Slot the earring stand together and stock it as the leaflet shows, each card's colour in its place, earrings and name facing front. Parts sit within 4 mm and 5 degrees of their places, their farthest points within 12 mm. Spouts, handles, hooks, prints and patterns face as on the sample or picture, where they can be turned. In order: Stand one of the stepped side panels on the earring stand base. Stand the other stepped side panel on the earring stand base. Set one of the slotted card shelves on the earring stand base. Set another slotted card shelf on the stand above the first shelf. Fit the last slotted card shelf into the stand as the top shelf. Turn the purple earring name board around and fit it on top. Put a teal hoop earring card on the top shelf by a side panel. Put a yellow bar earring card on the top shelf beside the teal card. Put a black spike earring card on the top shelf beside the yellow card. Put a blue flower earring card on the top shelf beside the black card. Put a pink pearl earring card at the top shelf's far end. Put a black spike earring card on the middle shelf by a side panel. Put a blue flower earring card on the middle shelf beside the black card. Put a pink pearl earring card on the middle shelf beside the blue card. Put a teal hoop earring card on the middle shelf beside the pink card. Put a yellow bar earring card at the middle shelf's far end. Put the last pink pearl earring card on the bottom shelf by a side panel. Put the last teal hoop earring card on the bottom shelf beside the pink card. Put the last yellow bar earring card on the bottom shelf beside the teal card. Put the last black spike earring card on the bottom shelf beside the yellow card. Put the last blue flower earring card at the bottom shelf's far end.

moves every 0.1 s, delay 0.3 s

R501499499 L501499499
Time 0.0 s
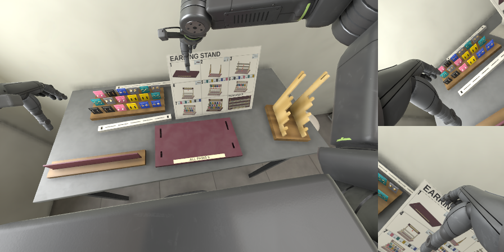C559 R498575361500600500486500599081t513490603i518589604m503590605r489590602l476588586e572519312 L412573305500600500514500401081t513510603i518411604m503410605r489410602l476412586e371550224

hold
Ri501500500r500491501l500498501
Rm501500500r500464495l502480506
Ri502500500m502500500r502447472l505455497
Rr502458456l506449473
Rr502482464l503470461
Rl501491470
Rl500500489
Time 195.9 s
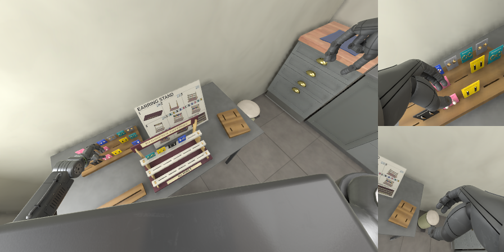C559 R588551322500600500486500599036t513515604i520563605m505563605r491534556l482532550e628539242 L386676312526595517552501414019t512477605i520445605m506445605r492466555l482467550e395604217

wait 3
L501499500
L502499500
hold
hold
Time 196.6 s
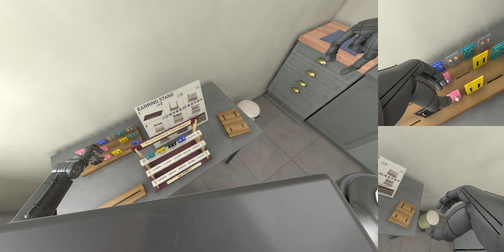C559 R588551322500600500486500599036t513515604i520563605m505563605r491534556l482532550e628539242 L385677311526595516552500414019t512477605i520445605m506445605r492466555l482467550e395603217

hold
hold
L500506499t500494500i500505500m500505500
L500512499
L500516499t500494500i500506500m500505500
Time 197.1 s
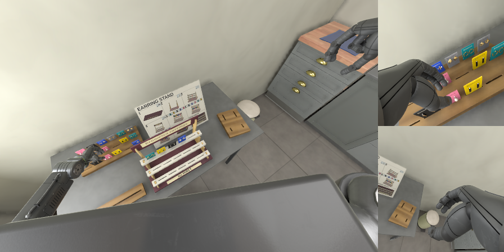C559 R588551322500600500486500599036t513515604i520563605m505563605r491534556l482532550e628539242 L385677311526595516552500414019t512477605i520445605m506445605r492466555l482467550e395604217

L500516499t500494500i500506500m500505500
L500511499t500495500i500506500m500505500
Lt500494500i500506500m500505500
hold
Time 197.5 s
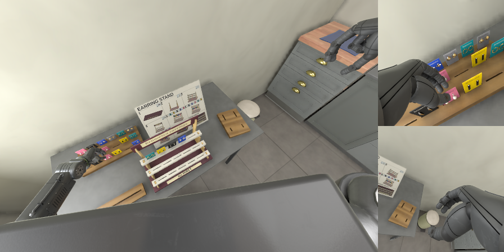C559 R588551322500600500486500599036t513515604i520563605m505563605r491534556l482532550e628539242 L385680311526595516552500414009t513471605i520450606m506450605r492466555l482467550e396605218

Lt500494498i499503499m499502499r500500499l500500499
L500501499t501491496i498503498m499503498r500500497l500500498
hold
Lt501490497i499506498m500505498l500500498
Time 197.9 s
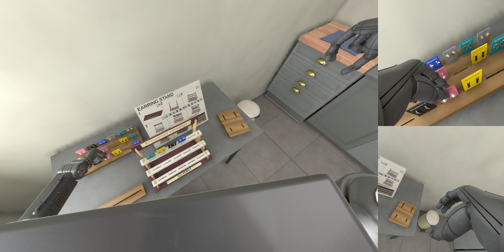C559 R588551322500600500486500599036t513515604i520563605m505563605r491534556l482532550e628539242 L385683311526595516552500414000t513467606i521455606m506455606r492466555l482467550e396606220

L500499499r500500498l500500498
L500493499r500500498
L500486499r500500498l500500498
L500475500
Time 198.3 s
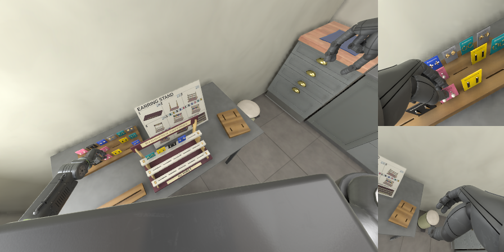C559 R588551322500600500486500599036t513515604i520563605m505563605r491534556l482532550e628539242 L385683311526595516552500414000t513465605i520456606m505455605r492466553l482467547e396606220

L501466501r500499498l500499498
L504454503499501499500
L507443507498501498500e481478493
L512437510497501497500e479476498
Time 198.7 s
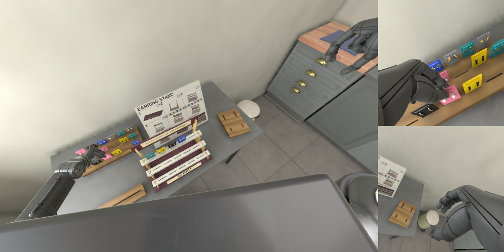C559 R588551322500600500486500599036t513515604i520563605m505563605r491534556l482532550e628539242 L385679311526595516552500414000t512466605i520456606m505455605r492466551l482467545e396605218

L517435514496501496500r500499499
L525437516496502495500
L531439517496502494500
L539444517498504493500
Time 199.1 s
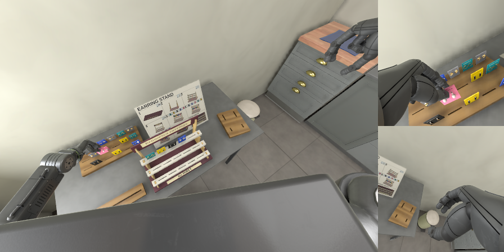C559 R588551322500600500486500599036t513515604i520563605m505563605r491534556l482532550e628539242 L388660314528595513551497414000t512466605i520456606m505455606r492465549l482466544e391599215

L544449516499504492500
L550455515501505491500
L555459513502506491500
L559464510504506491500
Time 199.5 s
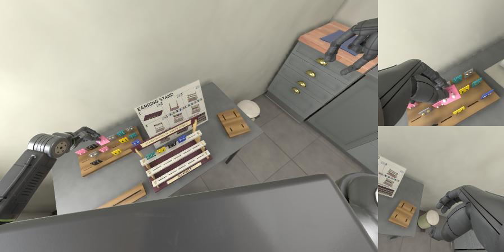C559 R588551322500600500486500599036t513515604i520563605m505563605r491534556l482532550e628539242 L399640320534594509549491413000t512466605i520456606m505455606r492465548l482466544e386594219

L562469507506506491500
L564473505508506491500
L566477503509506491500
L568480500510505492500
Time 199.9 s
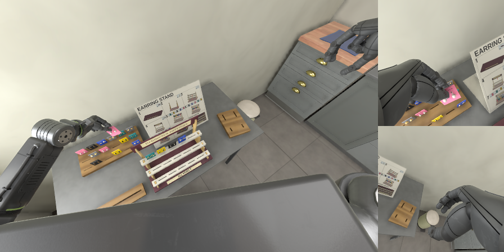C559 R588551322500600500486500599036t513515604i520563605m505563605r491534556l482532550e628539242 L414629324542590509543488411000t512466605i520456606m505455606r492465548l482466544e386596226

L568483499510505493500
L569486498511504494500
L569488497511503494500
L570490496511502496500
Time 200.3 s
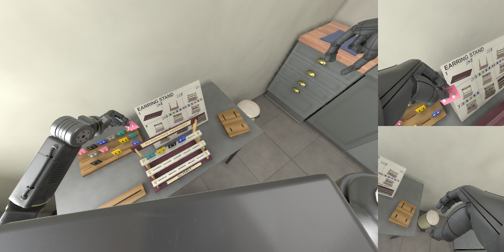C559 R588551322500600500486500599036t513515604i520563605m505563605r491534556l482532550e628539241 L436621325551585514536493407000t512466605i520456606m505455606r492465548l482466544e393603230

L570492495510501497500
L571495496510499499500
L571499497509497501500
L570505499507494504500e567522509
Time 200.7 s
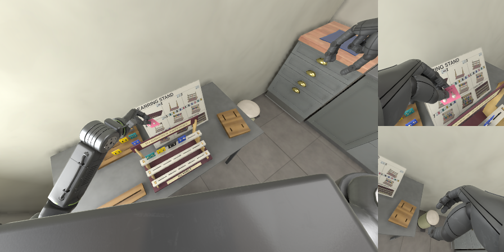C559 R588551322500600500486500599036t513515604i520563605m505563605r491534556l482532550e627539242 L462616325557579523533504406000t512466605i520456606m505455606r492465548l482466544e405613234

L568511501504491507500e570517510
L561523504500488511500
L551534507497486513500
L536545509494486513500
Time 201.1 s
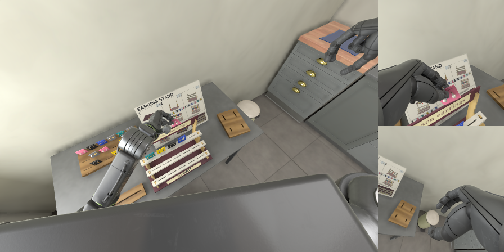C559 R588551322500600500486500599036t513515604i520563605m505563605r491534556l482532550e627539242 L485617325554578532536513408000t512466605i520456606m505455606r492465548l482466544e425622237

L523553508494488511500
L512553506495492508500e520499502
L505548503497495505500e508499500
L500538501498497503500
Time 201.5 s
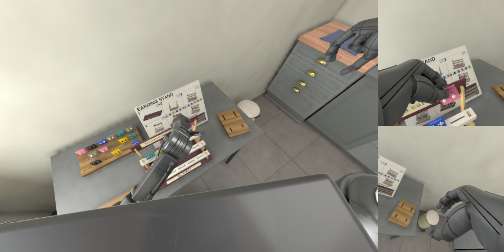C559 R588551322500600500486500599036t513515604i520563605m505563605r491534556l482532550e627539242 L501629328537586536548515414000t512466605i520456606m506455606r492465548l482466544e446625239

L499528500
L499516499
hold
L499502499
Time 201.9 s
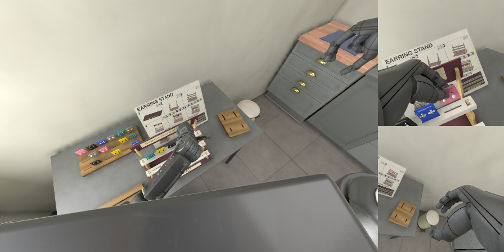C559 R588551322500600500486500599036t513515604i520563605m505563605r491534556l482532550e627539242 L503645329530589534553515416000t512466605i520456606m506455606r492465548l482466544e451625239

hold
hold
hold
hold
